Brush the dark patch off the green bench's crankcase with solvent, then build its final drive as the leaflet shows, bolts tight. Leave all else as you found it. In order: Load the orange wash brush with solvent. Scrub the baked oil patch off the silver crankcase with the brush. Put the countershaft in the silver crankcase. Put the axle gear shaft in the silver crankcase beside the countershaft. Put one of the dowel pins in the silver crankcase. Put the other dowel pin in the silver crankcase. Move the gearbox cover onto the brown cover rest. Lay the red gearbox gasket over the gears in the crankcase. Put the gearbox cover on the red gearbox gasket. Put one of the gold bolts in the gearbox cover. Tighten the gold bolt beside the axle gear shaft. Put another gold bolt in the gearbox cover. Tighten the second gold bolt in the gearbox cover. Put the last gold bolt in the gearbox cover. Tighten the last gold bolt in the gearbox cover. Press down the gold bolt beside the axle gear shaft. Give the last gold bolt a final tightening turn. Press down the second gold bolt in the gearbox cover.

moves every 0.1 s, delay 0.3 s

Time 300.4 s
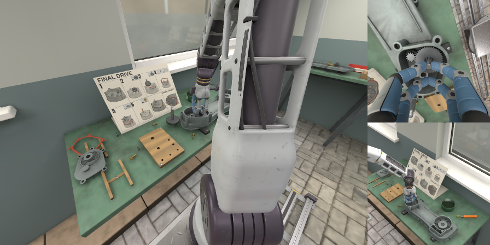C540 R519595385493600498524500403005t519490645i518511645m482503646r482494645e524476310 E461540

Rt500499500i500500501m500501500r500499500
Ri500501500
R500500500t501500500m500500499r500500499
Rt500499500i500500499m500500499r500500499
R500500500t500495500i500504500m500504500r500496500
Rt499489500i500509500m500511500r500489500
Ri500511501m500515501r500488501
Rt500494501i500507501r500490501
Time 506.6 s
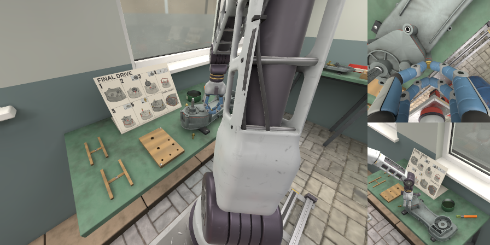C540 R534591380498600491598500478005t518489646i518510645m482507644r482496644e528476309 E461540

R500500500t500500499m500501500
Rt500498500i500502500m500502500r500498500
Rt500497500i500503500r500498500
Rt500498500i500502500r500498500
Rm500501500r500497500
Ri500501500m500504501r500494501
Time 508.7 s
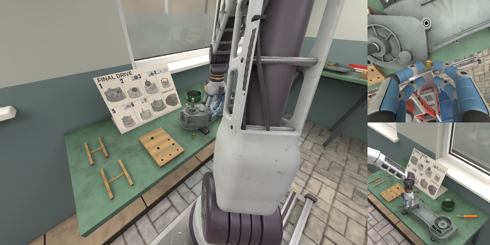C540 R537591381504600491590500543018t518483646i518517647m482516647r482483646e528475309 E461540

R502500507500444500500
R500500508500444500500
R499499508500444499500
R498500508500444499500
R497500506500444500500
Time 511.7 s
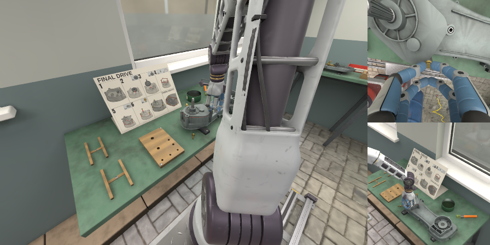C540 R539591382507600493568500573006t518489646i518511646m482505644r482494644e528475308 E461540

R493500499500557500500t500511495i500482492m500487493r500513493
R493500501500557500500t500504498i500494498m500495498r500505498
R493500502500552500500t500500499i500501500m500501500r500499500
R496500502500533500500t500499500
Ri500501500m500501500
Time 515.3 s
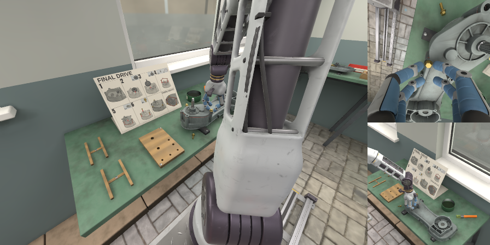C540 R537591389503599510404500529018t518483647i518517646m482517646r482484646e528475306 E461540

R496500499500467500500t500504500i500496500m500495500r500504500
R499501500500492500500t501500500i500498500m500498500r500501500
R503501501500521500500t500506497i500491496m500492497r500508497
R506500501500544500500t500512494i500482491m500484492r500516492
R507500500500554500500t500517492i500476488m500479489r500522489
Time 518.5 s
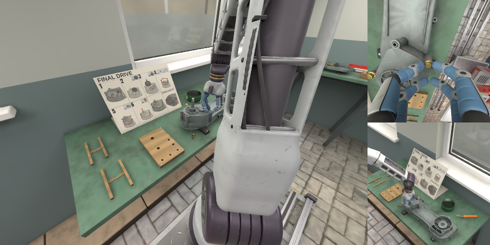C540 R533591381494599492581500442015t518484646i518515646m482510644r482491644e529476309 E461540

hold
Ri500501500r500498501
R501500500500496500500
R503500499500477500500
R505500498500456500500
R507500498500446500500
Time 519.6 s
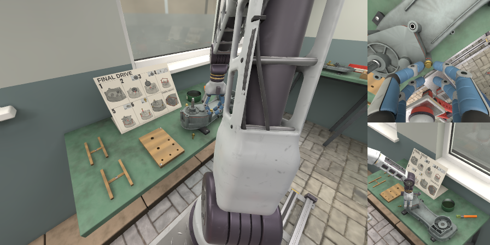C540 R536591380501600490599500513017t518484646i518517646m482516646r482484646e528476309 E461540

R504500506500444500500
R503500508500444500500
R501500508500444500500
R499500507500444499500
R498500507500444499500
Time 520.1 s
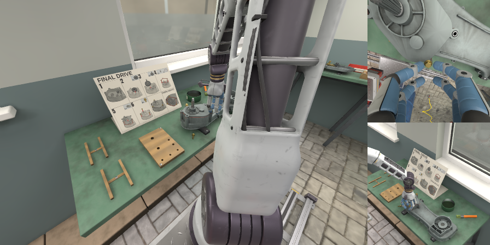C540 R540591383509600497529500596017t518484646i518517646m482516646r482484646e528475308 E461540

R496500507500443500500
R495500506499443500500
R494500505500444499500
R493500503500444500500
R493500501500444500500t500501500i500499500m500499500r500501500
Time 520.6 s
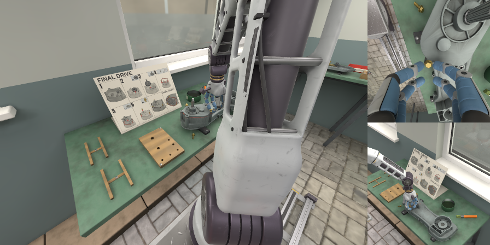C540 R539591388507600507431500572017t518484646i518517646m482516646r482484646e528475306 E461540

R493500500500444500500t500505500i500496500m500495500r500505500
R493500499500447500500
R496501499500467500500t500504500i500496500m500495500r500505500
R499501500500492500500t500499500i500499500
R503501501500521500500t500506498i500492497m500492497r500508497
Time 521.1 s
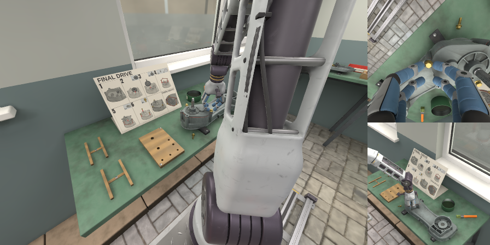C540 R535591389499599510401500487015t518485646i518516646m482515646r482485646e528474306 E461540

R506500501500544500500t500512494i500483492m500484492r500516492
R507500500500554500500t500517492i500476488m500479488r500521488
R507500499500556500500r500517491
R507500497500557500500t500516493m500483491r500517491
R507500496500557500500
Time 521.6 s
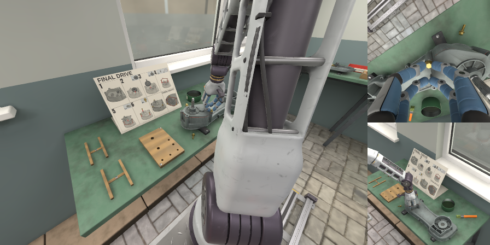C540 R536591389500599510400500501008t518489646i518512646m482506644r482494644e528475306 E461540

R505500495500556500500
R504500494500556500500
R503500493501556500500
R501500493501557500500
R500500493500557500500i500479490m500484492r500516492
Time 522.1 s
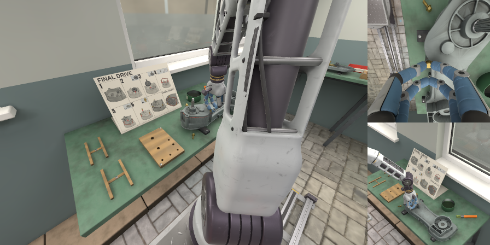C540 R539591386509600505451500587007t519489646i518512645m482505644r482495644e528475307 E461540

R498500493500556501500
R497500494500556501500
R495500495500557500500
R494500496500557500500t500515493i500481491m500485492r500515492
R494500497501556500500m500485493r500515493
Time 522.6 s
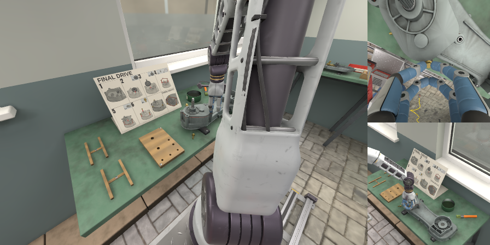C540 R539591383509599496542500591007t519489646i518512645m482505644r482495644e528475308 E461540

R493500498500556500500i500482492m500486493r500514493
R493500500500556500500t500511495i500486494m500489495r500511495
R493500502500557500500t500504498i500495498m500496498r500504498
R494500502501553500500t500499500i500500499m500500499r500500499
R496500502501533500500i500501500m500501500r500499500
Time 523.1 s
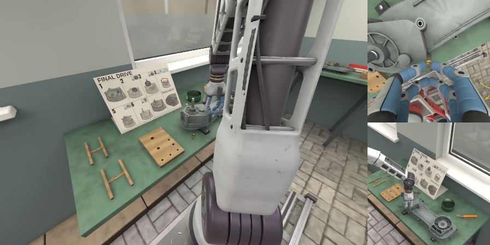C540 R535591380500599490600500499007t519489646i518512645m482505644r482495644e528476310 E461540

R499500501500512501500t500499500
R500500500i500501500m500501500r500499500
R500500500500500500500t500498500i500502500m500502500r500498500
Rt500497500i500503500m500503500r500497500
R500500500t500498499i500502500m500502500r500498500
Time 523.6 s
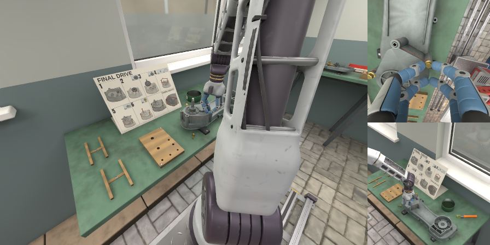C540 R533591381494599492581500442012t518486647i518513646m482507644r482493644e529476309 E461540

Rt500499500m500505501r500495501
Ri500501501m500505502r500495502
Rm500506502r500494502
hold
hold
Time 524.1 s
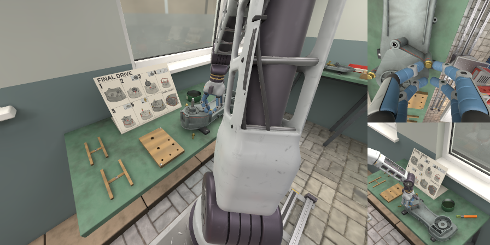C540 R533591381494600492581500442016t518483646i518516646m482510644r482490644e529476309 E461540

R503500499500477500500
R506499498500453500500m500501500r500499500
R507499498500444500500
R507500499500444499500
R508500501500444499500
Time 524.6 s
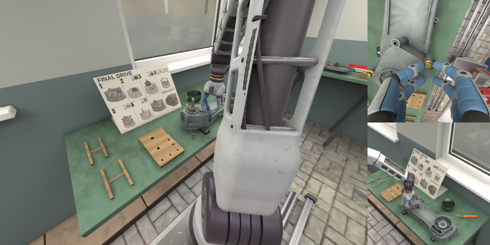C540 R534591381496600491592500462017t518483647i518517647m482516646r482484646e529476309 E461540

R508500503500444500500
R506500504499444500500
R505500505499444499500
R504500507500444499500
R503500507500444500500
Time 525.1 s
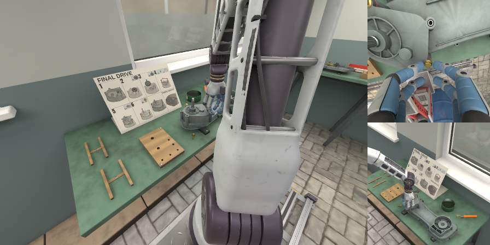C540 R538591381505600492585500552017t518483647i518517647m482517646r482483646e528476309 E461540

R501500507500444500500
R499500508500444500500
R497500508500444500500
R496500507500444500500
R496500505500443500500
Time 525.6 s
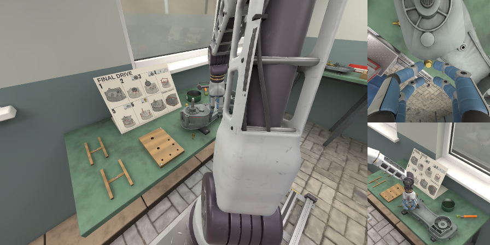C540 R540591385510599500498500600017t518483647i518517647m482517646r482483646e528475308 E461540

R495500504500443499500
R493500503500444499500
R492500502500444500500t500502500i500498500m500499500r500501500
R493500500500444500500t500506500i500495500m500496500r500504500
R494500499500447500500
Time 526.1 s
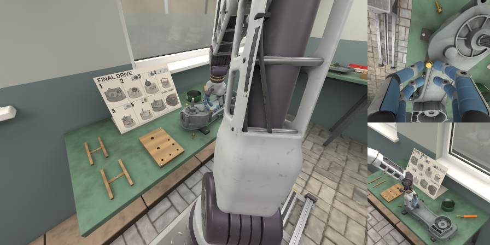C540 R538591388505599509412500548017t518483647i518517647m482517646r482483646e528475306 E461540

R496501499500467500500i500495500m500496500r500504500
R499501500500492500500t500502499i500498499m500498500r500502500
R502501501500521500500t500507497i500489496m500492497r500508497
R506500501500544500500t500514494i500481491m500483492r500517492
R507500500500554500500t500517492i500477489m500480490r500520490
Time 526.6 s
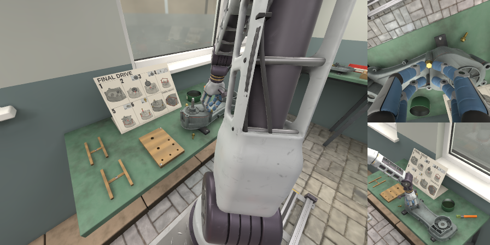C540 R534591389496599510408500460011t518488647i518514647m482513646r482487646e529475306 E461540

R507500499500556500500t500514493i500482491m500488494r500512494
R507500497500557500500i500481491m500488494
R506500496500557500500t500513494i500483492m500489495r500510495
R505500495500556500500i500483493m500490496r500510496
R504500494500556500500
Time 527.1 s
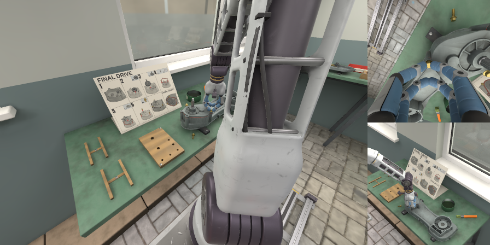C540 R537591388504599509409500542006t518489646i518511646m482506643r482494643e528475306 E461540

R502500493500557500500
R501500493501557500500t500512495i500485493m500491496r500509496
R499500493501556500500i500486494m500492496r500508496
R498500494500556501500t500511495i500487494m500493496r500507496
R496500494500557501500i500488495m500494497r500506497
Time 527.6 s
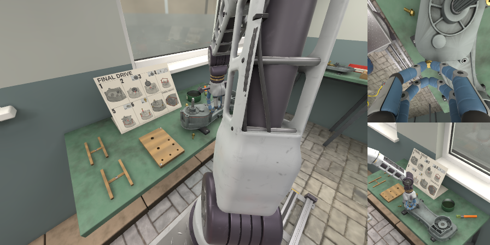C540 R540591385510599501491500600006t518489646i518511646m482506644r482494644e528475308 E461540

R495500495500557500500t500510496i500487495
R494499496500556500500t500508497i500489495
R494500497500556500500m500495498r500505498
R493500499501557500500m500495498r500505498
R493500500501557501500t500505498i500493497m500498499r500502499
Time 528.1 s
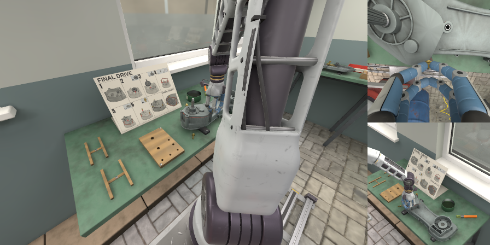C540 R538591381507599492575500566003t518491646i518510646m482505643r482495643e528476309 E461540

R493500501500556501500t500501499i500499500m500500501r500500501
R493500503500552500500t500499500i500502501m500501500r500499500
R496500502500533500500t500499500i500502501m500501500r500499500
R499500501500512500500i500502500m500501499r500499499
R500500500500502500500t500499500i500502500m500501500r500499500
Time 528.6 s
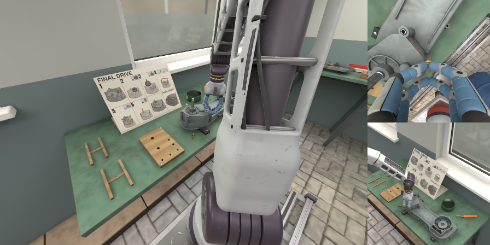C540 R534591380497600491595500468003t518490647i518508645m482506644r482494644e529476309 E461540

Rt500498499i500504500m500503500r500497500
Rt501495499i500505500m500505501r500494501
Rt501495499i500505500m500507502r500493502
Rt501497500i500503500m500506502r500494502
hold
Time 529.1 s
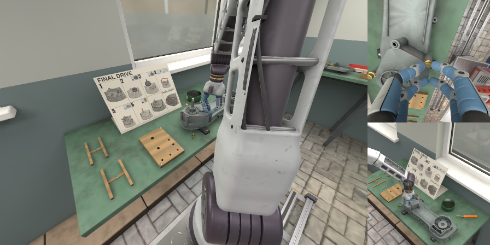C540 R533591381495600492581500442011t518487647i518513646m482508644r482492644e529476309 E461540

Rt500501501m500503501r500497501
hold
hold
hold
hold
R503500499500480500500
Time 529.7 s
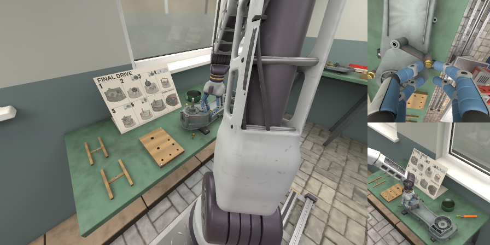C540 R533591381495600492581500442018t519483647i518517646m482516647r482483646e529476309 E461540

R505500498500459500500
R506500498500451500500
R506500499500451500500
R507500500499451500500
R507500502499451499500
R506500503500451499500
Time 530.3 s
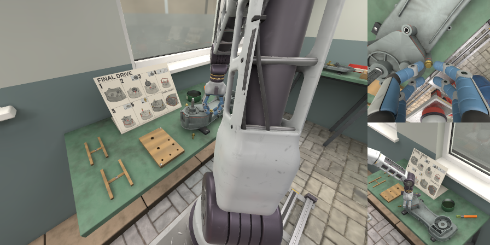C540 R535591380499600490600500495018t519483647i518517646m482516647r482483646e529476309 E461540

R505500504500451500500t500503499i500499500m500498500r500501500
R505500505500451500500t500506499i500496500m500495500r500505500
R504500505500454500500t500506500
R502500503500471500500t500499500i500496500m500495500r500505500
R500501501500493500500t500499500i500496500r500504500
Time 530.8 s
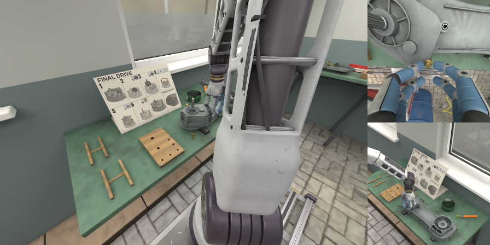C540 R539591382508599494558500582015t519486646i518516646m482515647r482484647e528475309 E461540

R498501498500519500500t500505498i500495498m500495498r500505498
R497500495500539500500t500513495i500487494m500487494r500513494
R496500495500548500500t500518492i500479489m500480489r500520489
R495500496500549500500t500517492i500477489m500481490r500518490
R494500497500549500500t500517492i500479490r500517491
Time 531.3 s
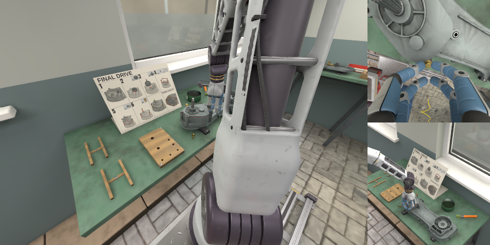C540 R539591382508600494560500580009t519488646i518512646m482507645r482493645e528475309 E461540

R494501498500550500500t500514494i500484494m500485493r500514493
R494503499500550501500t500508497i500487494m500487494r500513494
R494503500500549501500i500486493m500487493
R493503501500549500500t500504498i500491496m500492496r500508496
R494503502499546500500t500495501i500501500m500503500r500497500
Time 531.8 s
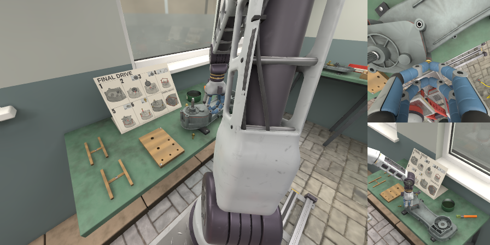C540 R535590380500600490600500500000t519494644i518508644m482505644r482494644e528476309 E461540

R496503502499529500500t500490502i500508502m500511502r500490502
Rt500488503i500510503m500511503r500489503
Rt500487504i500511503m500509502r500492502
R500502500500500500500t500491502i500505501r500496501
Rt500499500i500501500
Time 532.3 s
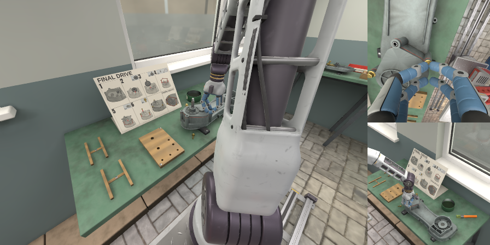C540 R533591381495600492581500442010t518488645i518513646m482513646r482487645e529476309 E461540

Rt500502500
hold
hold
hold
hold
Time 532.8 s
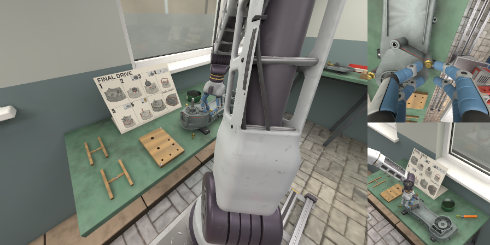C540 R533591381495600492581500442019t518483647i518518647m482517646r482483646e529476309 E461540

R502500499500483500500
R504499498500466500500t500503500i500498500m500499500r500501500
R505500498500460500500t500506500i500495500m500495500r500505500
R505500499500463500500t500506500i500495500
R504501500500477500500t500505500i500495500m500495500r500505500
R501501500500494500500t500504499i500496499m500497499r500503499
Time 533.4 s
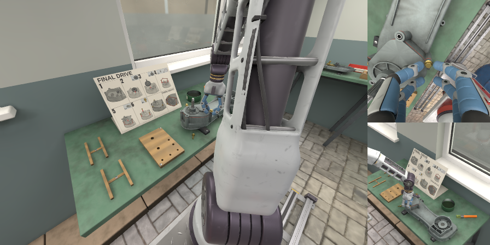C540 R534591380498600491597500477015t518485647i518516647m482516646r482484647e529476309 E461540

R498501500500515500500t500512495i500486494m500487495r500513495
R496500500500532500500t500513494i500483492m500484493r500516493
R495500501500540500500t500507496i500489495m500491496r500509496
R495500502500538500500t500498499i500499499m500504501r500496501
R497502502499524501500t500490502i500508502m500510502r500490502
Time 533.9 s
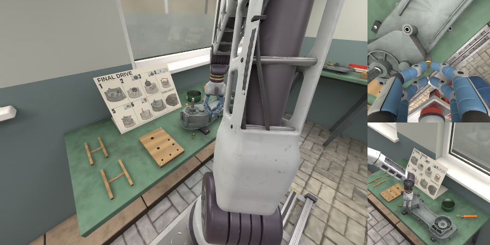C540 R534591381498600491597500475003t519491646i518510646m482506644r482494644e529476309 E461540

Rt500488502i500510502m500510502r500489502
R499502500500501500500t500489503i500511503
Ri500505501r500496501
Rt500499500i500501500
Rt500502499i500499500
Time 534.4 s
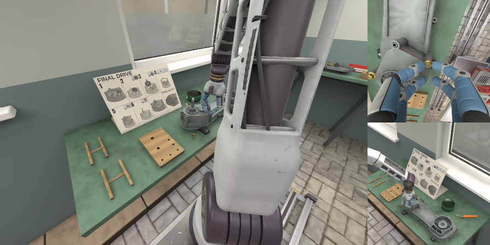C540 R533591381494599492581500442015t518484646i518515646m482515646r482485646e529476309 E461540

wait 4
R502499499500483500500
R504499498500466500500t500501500i500498500m500499500r500502500
R506500498500460500500t500504500i500495500m500496500r500505500
R505501499500462500500i500495500r500505500
R503501499500476499500t500504500i500495500m500496500r500505500
